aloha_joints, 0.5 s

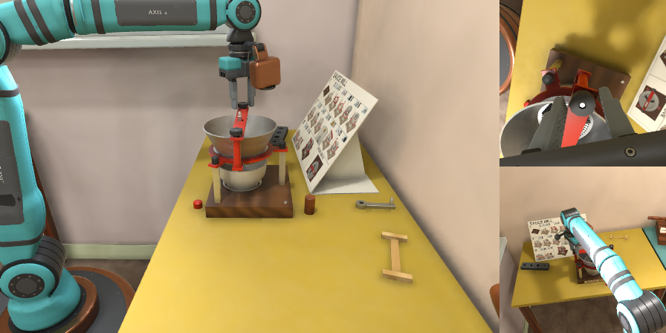R joints 39 1 90 0 89 77, 536 -383 220, 0 1 -100, 90 -44 0, 39. Base. Camera -187 -900 455, 74 51 -43, 56 -83 -2
[0.681, 0.024, 1.569, 0.005, 1.549, 1.348, 0.36, 0.000, 0.000, 0.000]

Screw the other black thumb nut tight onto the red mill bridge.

[0.681, 0.023, 1.570, 0.006, 1.550, 0.414, 0.30, 0.000, 0.000, 0.000]
